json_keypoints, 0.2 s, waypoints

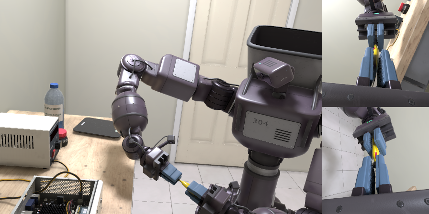R 615 -224 996, 15 96 -24, 40 17 90, 6. L 623 -162 981, -13 -96 25, -17 -23 -96, 10. Camera 1403 36 1516, -87 -37 -34, -42 90 10
{"right": {"points": [596.7, -338.5, 1025.5, 610.1, -225.8, 984.4, 620.5, -221.4, 1008.2]}, "left": {"points": [638.6, -47.2, 951.3, 620.8, -165.8, 966.9, 626.0, -158.9, 995.9]}}

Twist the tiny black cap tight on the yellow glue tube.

{"right": {"points": [596.0, -336.6, 1025.7, 602.7, -226.8, 969.5, 626.1, -216.8, 1023.1]}, "left": {"points": [639.3, -47.7, 951.8, 621.5, -166.2, 967.7, 626.6, -159.4, 996.3]}}
